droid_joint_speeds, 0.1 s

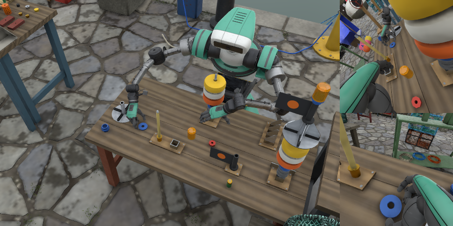R joints 71 63 -40 78 93 -52 8, 692 -362 26, 0 46 -89, 100 0 0, 43, tips 14 7 119, 15 86 119, 6 44 74, -10 40 66, -21 39 59. L joints 103 36 -54 91 95 -85 -27, 608 67 185, 0 1 -100, -18 98 1, 96, tips 15 25 116, 21 -118 116, 4 -119 118, -12 -119 114, -27 -113 96. Torso joints 30. Base. Camera 1692 352 1523, -58 -30 -76, -44 90 -2

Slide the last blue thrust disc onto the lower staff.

[-0.11, -0.06, -0.03, 0.01, -0.06, 0.14, 0.01, 0.55, 0.000, 0.000, 0.000, 0.000, 0.000, 0.000, 0.000, 0.000, 0.000, 0.000, 0.000, 0.000, 0.000, 0.000, 0.000, 0.00, 0.00, 0.00, 0.01, 0.00, 0.00, 0.01, 0.00, 0.000, 0.000, 0.000, 0.000, 0.000, 0.000, 0.000, 0.000, 0.000, 0.000, 0.000, 0.000, 0.000, 0.000, 0.000, 0.000, 0.000, 0.000, 0.00]
